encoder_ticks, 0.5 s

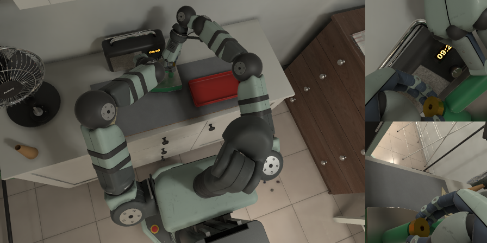R joints 117 6 33 52 -13 -87 -102, 547 -62 145, 1 -1 -100, -65 76 -2, 20, tips 13 23 104, 20 56 105, 5 55 105, -9 36 47. L joints 138 5 48 100 51 -5 6, 548 49 146, 0 0 -100, -100 -9 0, 20, tips 11 -22 104, 20 -55 106, 5 -55 105, -8 -35 47. Torso joints 631. Base. Camera 42 139 1016, 28 -18 -94, -30 -95 10
3383,2120,2421,2639,1903,1058,888,20,13,23,104,20,56,105,5,55,105,-9,36,47,3621,2104,2597,3180,2629,1995,2117,20,11,-22,104,20,-55,106,5,-55,105,-8,-35,47,631,0,0,2048

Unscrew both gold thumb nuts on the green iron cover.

3471,2199,2421,2837,1979,1300,1030,22,13,22,104,20,57,105,5,56,105,-9,36,47,3617,2214,2563,3207,2441,1987,1801,22,11,-21,104,21,-57,106,5,-56,105,-8,-35,48,631,0,0,2048
